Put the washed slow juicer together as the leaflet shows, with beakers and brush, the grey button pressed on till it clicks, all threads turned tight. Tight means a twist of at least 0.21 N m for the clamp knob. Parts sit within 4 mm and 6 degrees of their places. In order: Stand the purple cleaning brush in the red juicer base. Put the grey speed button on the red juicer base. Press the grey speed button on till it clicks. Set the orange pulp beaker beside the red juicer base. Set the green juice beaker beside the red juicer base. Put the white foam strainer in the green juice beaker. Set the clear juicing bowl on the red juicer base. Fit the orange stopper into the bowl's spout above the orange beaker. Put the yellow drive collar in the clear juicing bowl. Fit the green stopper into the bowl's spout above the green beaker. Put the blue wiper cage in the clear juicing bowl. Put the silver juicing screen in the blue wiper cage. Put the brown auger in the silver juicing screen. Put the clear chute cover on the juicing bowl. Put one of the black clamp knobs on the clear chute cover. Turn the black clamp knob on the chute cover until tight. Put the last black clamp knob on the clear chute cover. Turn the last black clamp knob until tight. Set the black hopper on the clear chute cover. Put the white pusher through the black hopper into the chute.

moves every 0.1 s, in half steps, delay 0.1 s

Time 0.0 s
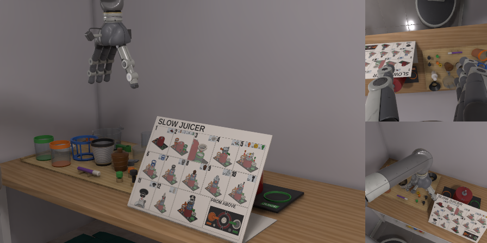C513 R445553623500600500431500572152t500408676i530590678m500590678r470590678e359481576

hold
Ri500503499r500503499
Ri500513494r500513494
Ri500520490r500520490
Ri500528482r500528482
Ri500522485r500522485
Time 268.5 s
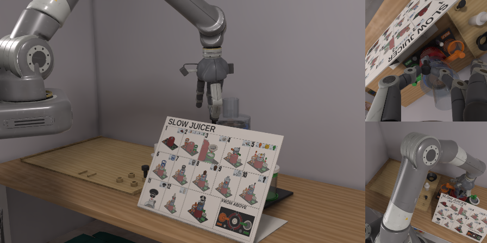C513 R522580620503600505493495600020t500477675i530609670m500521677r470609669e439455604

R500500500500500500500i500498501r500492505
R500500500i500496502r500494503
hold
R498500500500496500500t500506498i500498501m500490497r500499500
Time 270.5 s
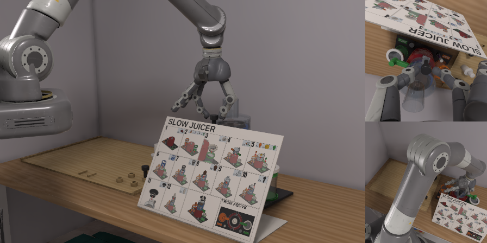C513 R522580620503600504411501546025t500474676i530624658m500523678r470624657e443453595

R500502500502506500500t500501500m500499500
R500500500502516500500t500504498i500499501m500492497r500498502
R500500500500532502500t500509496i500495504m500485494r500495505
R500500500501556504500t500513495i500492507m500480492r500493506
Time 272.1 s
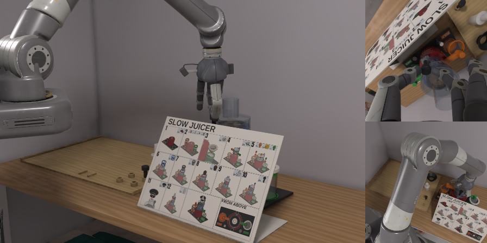C513 R522580620503600505476496597024t500475675i530606671m500523678r470605672e440455603

R500500500497422495500t500497500m500503500
R500500500499418496500
R500500500498418498500i500501499m500502500r500502499
R500500500497418497500i500504497r500505497e509496479
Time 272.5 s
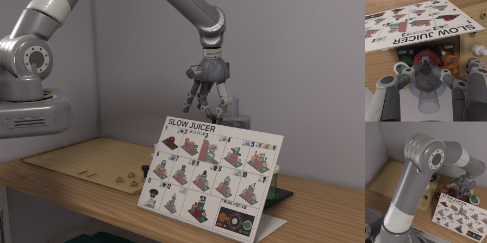C513 R522580620503600505429498570028t500473675i530606671m500525678r470606671e443453597

R500498500498436498500t500499500i500509493m500501500r500511492
R500498500500470498500i500512491m500501500r500513490
Rt500498500i500513490r500512491
Ri500510492m500501500r500509493
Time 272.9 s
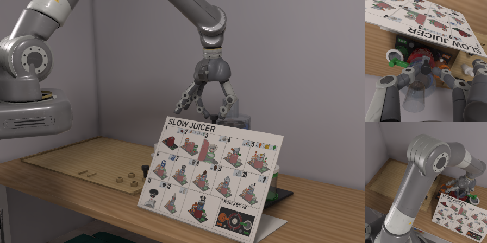C513 R522580620503600505411500546030t500472675i530618663m500526678r470619662e443453595

hold
Ri500504497r500502498
Rt500503500m500496500r500502498
Rt500504500m500495500r500501499
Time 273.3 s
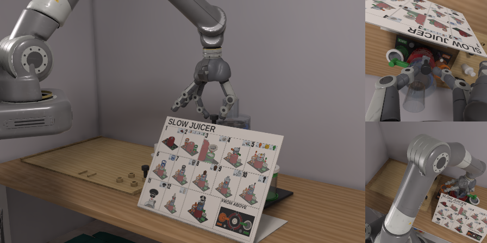C513 R522580620503600505412500547031t500471675i530625657m500526678r470624658e443453595

R498500500500502500500m500495500
R498500500500506500500t500504501m500495500
R500500500500510500500t500501501
R500500500500524502500t500504499i500499501m500493498r500498502
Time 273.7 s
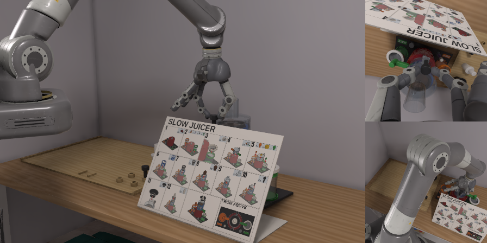C513 R522580620503600505414500551023t500475676i530625657m500522679r470625657e443453595

R500500500502540502500t500508496i500495504m500486494r500493506
R500500500502568502500t500513495i500491507m500480492r500493506
R500500498503592505500m500481492r500492506e487508534
R500500500503602505500t500513496i500492506m500480492r500492506
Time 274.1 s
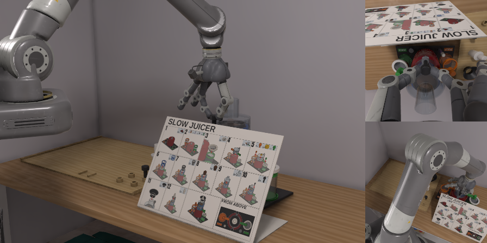C513 R522580620503600505457497590020t500476675i530617663m500520678r470616664e441454600

R500500500501598504500i500492506r500492506
R500498500502560502500i500492505r500492505
Ri500492505r500492505
R500498498500502500500t500510497i500492505m500483494r500492505
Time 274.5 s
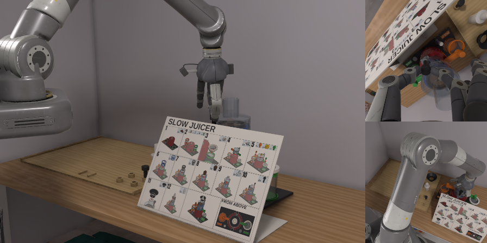C513 R522580620503600505493496600020t500476675i530608669m500520678r470608670e439455604

Rt500506498i500492505m500489496r500492505
Rt500504499i500492505m500491497r500492505
Rt500503499i500495502m500493498r500496502
R500500500500494500500t500501499i500501499m500497499r500502499
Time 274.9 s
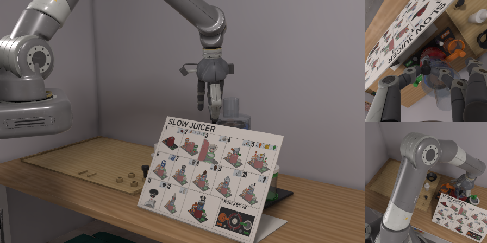C513 R522580620503600504493496600022t500476675i530599675m500521678r470599675e439455604

R500500500500484500500t500499500i500505497m500501500r500505497
R500500500500456498500t500498500m500502500
R500500498499430496500t500497500m500503500e507492479
R500500498499418496500t500497500m500503500
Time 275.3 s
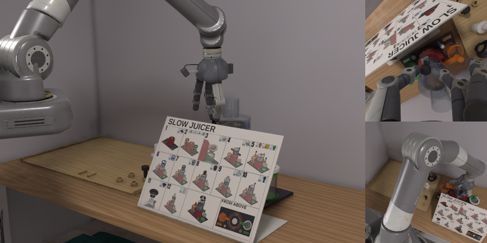C513 R522580619503600505462497592026t500474676i530604672m500523678r470604672e441454601

R498500502497416497500t500498500
R500500500497418495500i500507496m500503500r500507496
R500500500499424496500i500514491r500513491
R500498500498454498500t500499500i500516489r500514490
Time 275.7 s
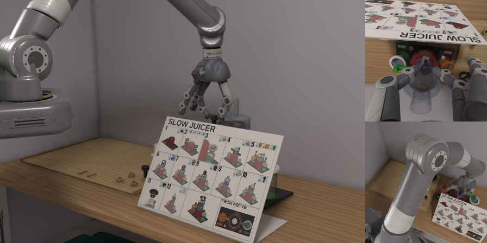C513 R522580620503600505415500553031t500472676i530610668m500526678r470610669e443452595

R500498500500484500500i500513490r500512491
Ri500508493r500509493
Rr500506495
Rt500504500i500503497m500495499r500503497
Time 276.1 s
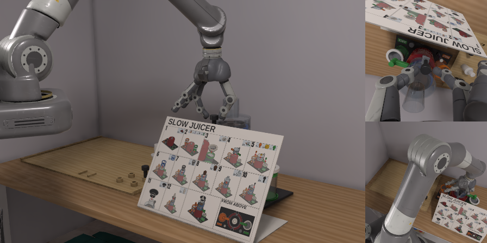C513 R522580620503600505411500546032t500471676i530623658m500527678r470623658e444452594

R500500500500502500500m500494499
R500500500500504500500t500504500m500494500
R500500500500506500500t500504500m500495500
R500500500500510500500t500502499i500500501m500497499e496502511
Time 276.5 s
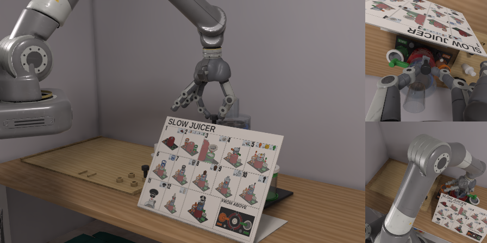C513 R522580620503600505413500549024t500474676i530624657m500522678r470621660e444452594

R500500500500522502500t500507498i500495504m500490496r500500499
R500500500502540502500t500511496i500493506m500482493r500496503
R500500500502568502500t500512496i500493506m500482493r500493505
R500500500503592505500t500513496i500492506m500481493r500494505
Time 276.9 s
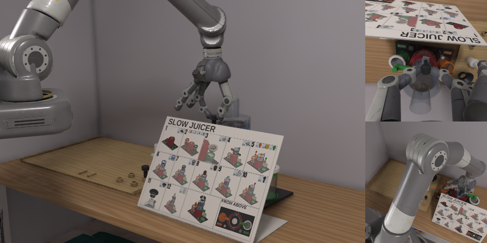C513 R522580620503600505433498574021t500476675i530619662m500520677r470614666e442453598

R500500500503602505500i500492506r500496503e484510535
R498500500503598505500i500492506
R498498500502560502500i500492505m500480492r500498501
R500500500500520502500i500492505
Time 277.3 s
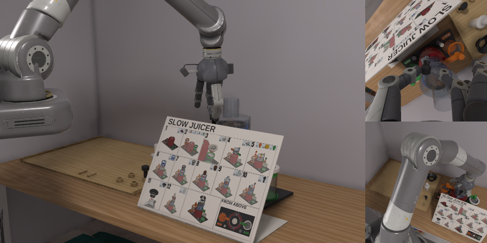C513 R522580620503600505492495600020t500477675i530610668m500521678r470609669e439455604

Ri500492505
Ri500492505r500496502
Rt500509497i500495503m500485494r500497502
R498500500500494498500t500503499i500501499m500495498r500499500
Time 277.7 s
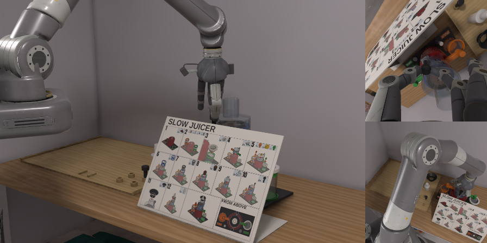C513 R522580620503600504492496600021t500477675i530600674m500521678r470605671e440455604

R498500500500484498500t500499500i500505497m500501500r500502499
R500500500500456498500t500498500m500502500
R500500500498428498500t500497500m500503500r500502499e511494478
R500500500497416497500t500497500m500503500
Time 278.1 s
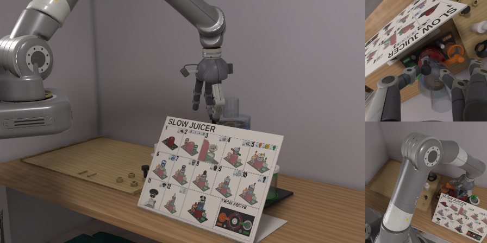C513 R522580620503600505454497589026t500474675i530605671m500524678r470608670e441454601

R500500500497416495500
R500498500499416496500
R500498498498422498500i500508495m500501500r500507495e509496477
R502498498498452498500t500499500i500513491m500501500r500512491
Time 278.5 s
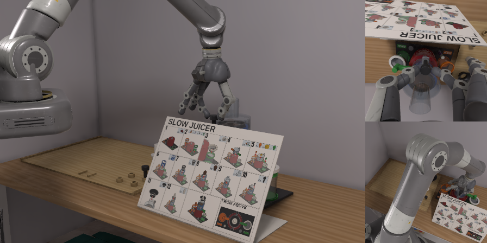C513 R522580619503600505414500551029t500472675i530607670m500525678r470609669e443453595

R500500502i500514490m500501500r500512491
R498500502500498500500i500511491r500510492
Ri500508494r500507494
Ri500505496
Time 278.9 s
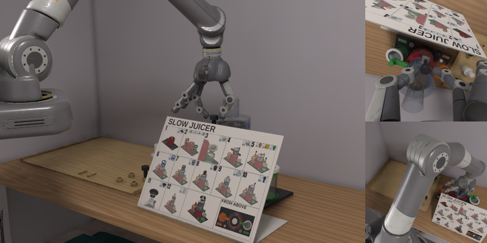C513 R522580620503600505411500545031t500472676i530623659m500526678r470623659e443453595

Rt500503500i500503497m500496500
R500500500500502500500t500504500m500495500
R500500498m500495500
R500500498500506500500t500504500m500495500
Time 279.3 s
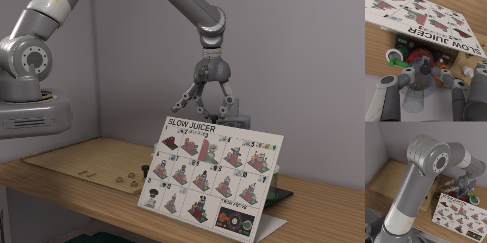C513 R522580620503600505411500546025t500474676i530620661m500522678r470624657e443453595

R500500500500512500500t500502499i500504497m500496498r500499501
R500500500500524502500t500507497i500501499m500488495r500494505
R500500500502540502500t500511496i500497503m500481492r500493506
R500500500503568503500t500512496i500492506r500492506
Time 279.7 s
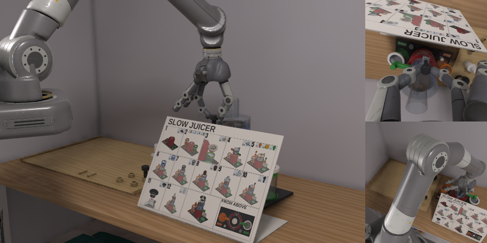C513 R522580620503600504421499562021t500476675i530620661m500520677r470620661e443453596

R500498498503594505500t500512496i500492506m500481493r500492506e485506532
R500498500503606505500i500492506r500492506
R500500500501600504500i500492505r500492505
R498498500502560502500i500492505r500492505
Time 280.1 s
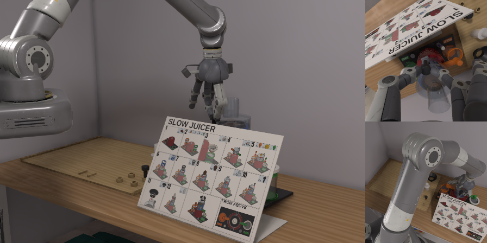C513 R522580620503600505484496599020t500477675i530611668m500521678r470611668e440455603

R500498498502520500500i500492505r500492505
Ri500492505r500492505
Ri500493504r500492505
R498498500500498500500t500508497i500497501m500485494r500496502
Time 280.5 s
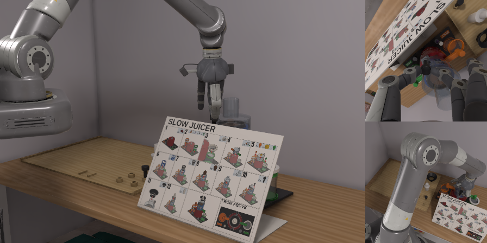C513 R522580620503600505493495600020t500477675i530601674m500521678r470601674e440455604

R498498500500494500500t500503499i500502499m500495498r500502499
R500500500500484500500t500499500i500505497m500501500r500505497
R500500500498456498500t500498500m500502500e504496491
R500498500497428497500t500497500m500503500
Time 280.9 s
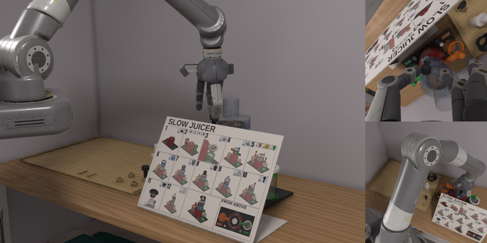C513 R522580620503600505469497595025t500475675i530604672m500523678r470604672e440455602

R498500500497416497500t500497500
R500500498499416496500
R500500498499416496500e509494475
R500498500499422496500i500510494m500502500r500510494
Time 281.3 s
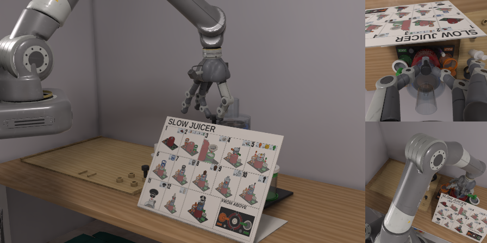C513 R522580619503600505418500557029t500473675i530605672m500525678r470605672e443453596

R500500502498452498500t500499501i500515490r500515490
R500500500498484500500i500515489r500514490
R500500500500498500500i500510492r500509493
Rt500499500i500507494r500507494
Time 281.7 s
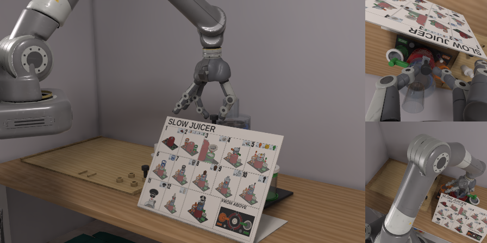C513 R522580620503600505411501545031t500472676i530620661m500526678r470619662e443452595

Rt500504500i500505496m500496500r500505495
Rt500505500m500495500r500503497
R500500500500502500500
R500500500500506500500t500505500m500495500
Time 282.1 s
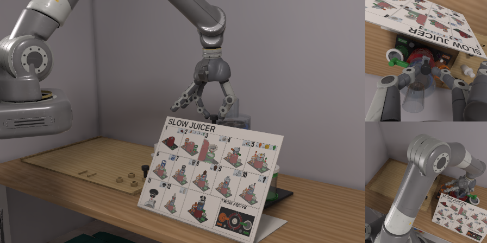C513 R522580620503600505411501546024t500475676i530624657m500523678r470621660e443452595

R498500500500512502500t500503499m500496499r500503497
R498500500500524502500t500507497i500497503m500488495r500499500
R500500500502540502500t500512495i500493506m500481492r500496503
R500500500503568503500t500512495i500490508r500494505
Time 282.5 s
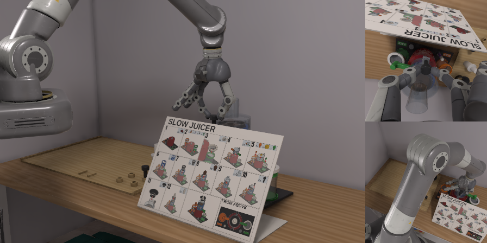C513 R522580620502600505421499561021t500476675i530622660m500521677r470616664e443453596

R500500500503594505500t500514495i500492507m500481493r500495504e485508534
R498498500503604505500t500513496i500492506r500496503
R498498500501600504500i500492506r500496502
R500498500502562502500i500494504r500497502
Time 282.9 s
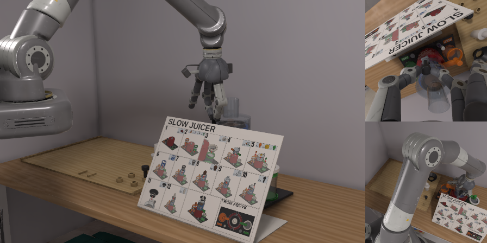C513 R522580620503600505484496599020t500477675i530610669m500521678r470610669e440455603

hold
R498500500500502500500m500480492r500495503
Rr500496502
hold
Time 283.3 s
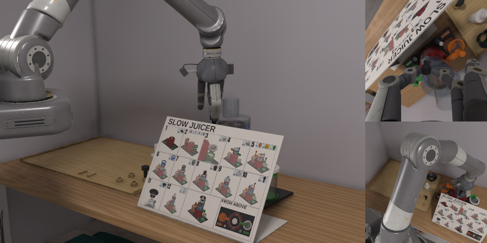C513 R522580620503600504493496600020t500477675i530604673m500521678r470605672e439455604

R500498500500498500500t500509497i500503498m500485494r500499501
R500498500500494500500t500503499i500501499m500495498r500501500
R500500500500484500500t500499500i500501500m500501500r500501500
R498500500500456498500t500498500m500502500
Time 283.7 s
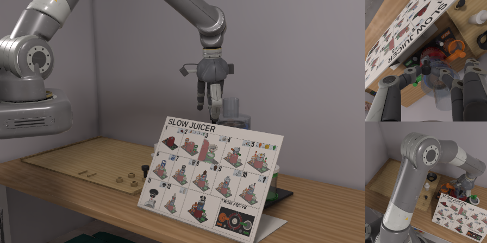C513 R522580620503600504487496599022t500476675i530602674m500522678r470606672e440455603

R498500500499428496500t500497500m500503500e507492479
R500500500497418495500t500497500m500503500r500500499
R500500500497416497500t500497500r500502498
R502498500498416498500i500499501r500504497
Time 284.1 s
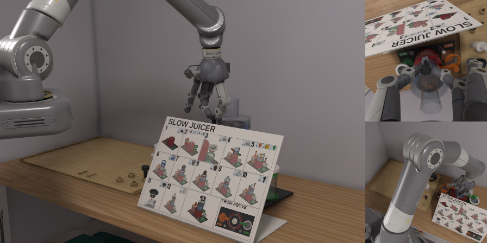C513 R522580620503600504428499569029t500473676i530604672m500525678r470603673e442453598

R502498498499420496500t500499500i500499501r500505497
R500500498498452498500i500510494m500501500r500508495e504496491
R498500500500484500500i500514490r500515489
Rt500499500i500511492r500510493
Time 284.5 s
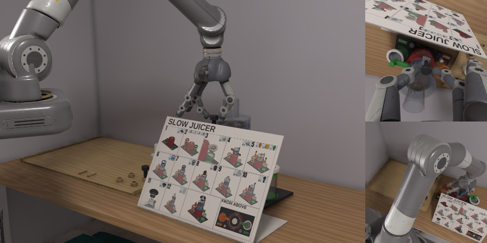C513 R522580620503600505411500545031t500472676i530611668m500526678r470610669e444452595

Ri500512490
Ri500509492r500511491
Ri500509492r500509492
Rt500505500m500495500
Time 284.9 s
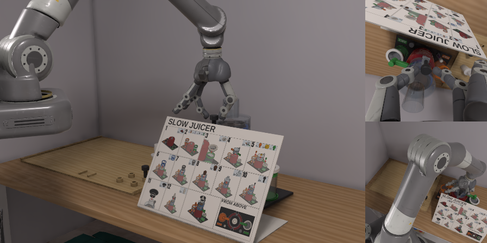C513 R522580619503600505411500545032t500471676i530618663m500526678r470621660e444452595

R500500500500502500500
R500500498500504500500m500495500
R500500498500508500500t500501500m500496500r500504496
R500500500500516500500t500503499i500504496m500494498r500504497
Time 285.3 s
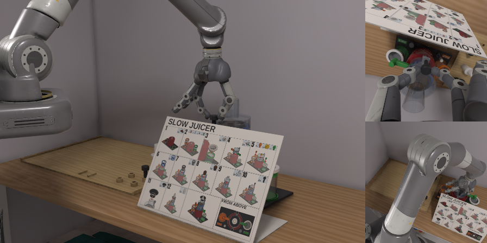C513 R522580619503600505412500548024t500475676i530620661m500522678r470620661e443452595

R500500500500530502500t500508497i500501499m500487495r500500499
R500500500502554502500t500513496i500497503m500480492r500496503
R502500500503584503500i500494505r500492506
R500498500503602505500t500513496i500493505m500480493r500492506e484510535
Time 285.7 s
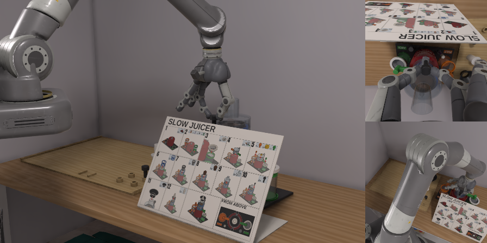C513 R522580619503600505440498580020t500477675i530616664m500521678r470618663e442453598

R500498500503606505500t500512496i500493505m500480492r500492506
R500500502501582504500r500492505
R500498500502538502500i500495503r500492505
Ri500495503r500492505
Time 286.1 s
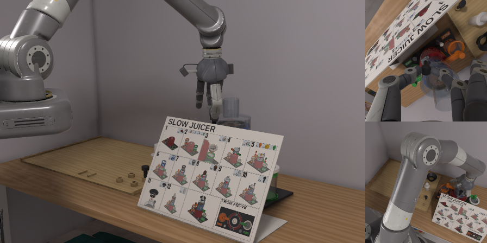C513 R522580620503600505493496600020t500477675i530609669m500521678r470608669e440455604

Rt500510497i500495503m500483494r500492505
Rt500505498i500495503m500489496r500492505
Rt500504499i500495503m500491497r500494503
R500500500500496500500t500502499i500499501m500495498r500499500
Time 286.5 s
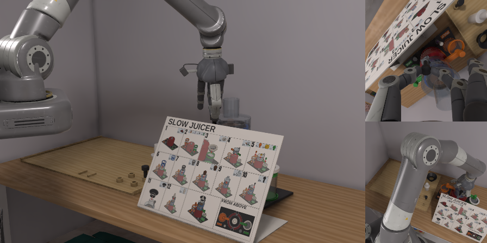C513 R522580619503600505493495600021t500476675i530603673m500521678r470599675e440455604

R500500500500492500500t500501500i500503498m500499500r500504498
R500500500498472498500t500499500m500501500r500505497
R500500500498442498500t500498500m500502500e506494483
R500500500498420498500t500496500m500504500
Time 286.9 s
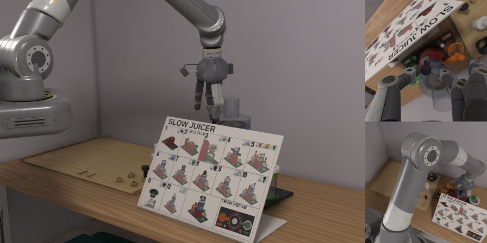C513 R522580619503600504469497595024t500475676i530606671m500523678r470602673e441454602

R500500500499416496500
R500500500499416496500
R500500498497416495500i500505497r500506496e509496479
R500498500498434498500i500512492r500513492
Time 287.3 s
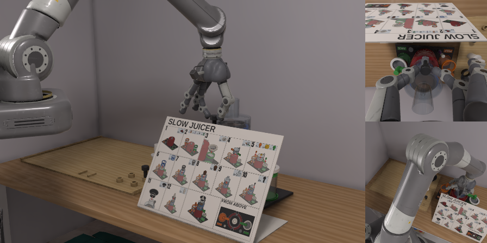C513 R522580619503600505414500551031t500472676i530608670m500526678r470605671e443453596

R500500500500470500500i500513490r500517489
R500500500i500510492r500514490
Rt500499500i500505496r500509493
Ri500508493r500504496
